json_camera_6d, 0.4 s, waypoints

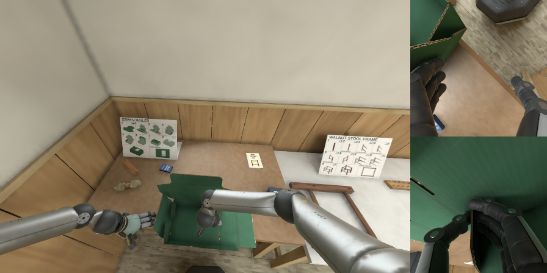R 46 441 787, 19 48 85, -83 -39 40, 0, tips 0 -16 145, 23 -5 141, 0 0 145, -23 1 146. L -286 441 692, 32 59 74, -80 59 -12, 105, tips 0 62 145, 23 -59 147, 0 -60 147, -23 -61 146. Base. Head 0 43. Camera 1662, 0 -73 -68
{"right": {"position": [0.046, 0.441, 0.787], "rotation": [-0.527, 0.784, -0.328, -0.828, -0.388, 0.404], "gripper": 0.000, "thumb": [0.000, -0.016, 0.145], "index": [0.023, -0.005, 0.141], "middle": [0.000, 0.000, 0.145], "ring": [-0.023, 0.001, 0.146]}, "left": {"position": [-0.286, 0.441, 0.692], "rotation": [0.508, 0.552, -0.661, -0.798, 0.591, -0.119], "gripper": 0.105, "thumb": [0.000, 0.062, 0.145], "index": [0.023, -0.059, 0.147], "middle": [0.000, -0.060, 0.147], "ring": [-0.023, -0.061, 0.146]}, "base": [0.000, 0.000, 0.000], "head": [0.002, 0.749]}

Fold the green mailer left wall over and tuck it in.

{"right": {"position": [0.050, 0.448, 0.790], "rotation": [-0.520, 0.788, -0.330, -0.831, -0.377, 0.408], "gripper": 0.001, "thumb": [0.000, -0.001, 0.139], "index": [0.023, -0.005, 0.143], "middle": [0.000, -0.004, 0.143], "ring": [-0.023, -0.005, 0.144]}, "left": {"position": [-0.246, 0.433, 0.671], "rotation": [0.722, 0.342, -0.601, -0.599, 0.744, -0.296], "gripper": 0.104, "thumb": [0.000, 0.062, 0.145], "index": [0.023, -0.063, 0.146], "middle": [0.000, -0.060, 0.147], "ring": [-0.023, -0.060, 0.146]}, "base": [0.000, 0.000, 0.000], "head": [0.011, 0.751]}
